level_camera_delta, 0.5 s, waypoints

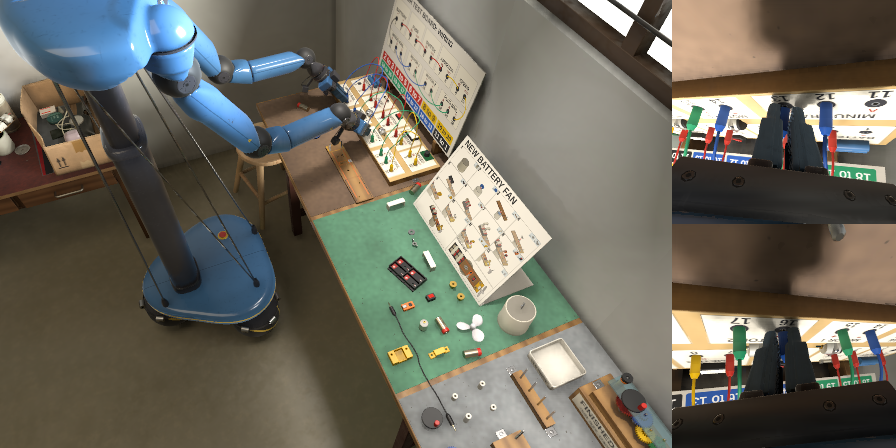R 114 1289 1417, 44 76 49, -75 0 67, 10. L 36 1289 1608, 65 76 -4, 7 0 100, 10. Base. Camera 1339, 0 80 61, 100 0 0

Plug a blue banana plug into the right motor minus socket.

R499511499497500502490 L499511500499500502490 B500500500
